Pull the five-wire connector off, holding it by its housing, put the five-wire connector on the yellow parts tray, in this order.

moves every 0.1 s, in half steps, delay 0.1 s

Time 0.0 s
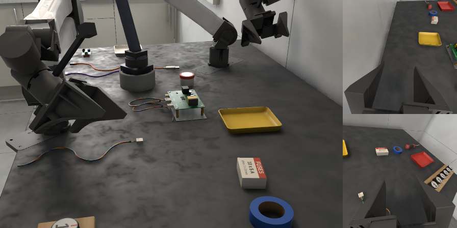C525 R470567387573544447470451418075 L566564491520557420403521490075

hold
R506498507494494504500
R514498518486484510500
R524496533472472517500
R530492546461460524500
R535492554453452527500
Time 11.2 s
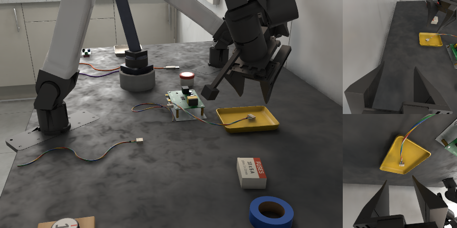C525 R542576431543579544425504566060 L566564491520557420403521490075

hold
hold
hold
R503490499
hold
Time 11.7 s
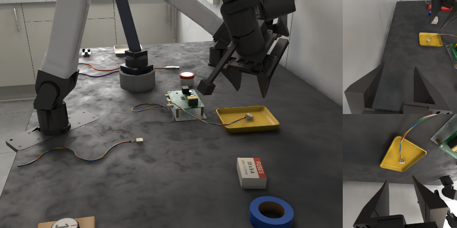C525 R540574430543578545425504566060 L566564491520557420403521490075

hold
hold
hold
hold
hold
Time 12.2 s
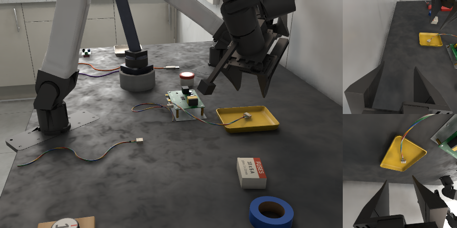C525 R540574430543578545425504566060 L566564491520557420403521490075

hold
hold
hold
hold
hold
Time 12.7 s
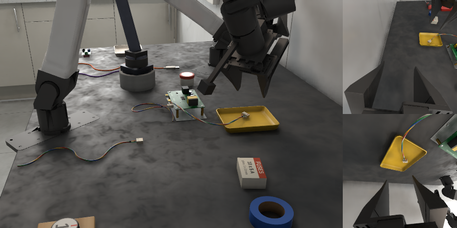C525 R540574430543578545425504566060 L566564491520557420403521490075

hold
hold
hold
hold
hold
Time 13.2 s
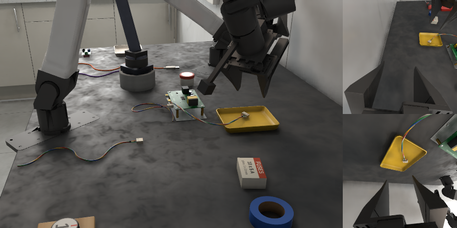C525 R540574430543578545425504566060 L566564491520557420403521490075

hold
hold
hold
hold
hold
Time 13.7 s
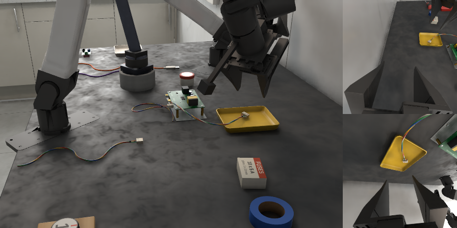C525 R540574430543578545425504566060 L566564491520557420403521490075

done
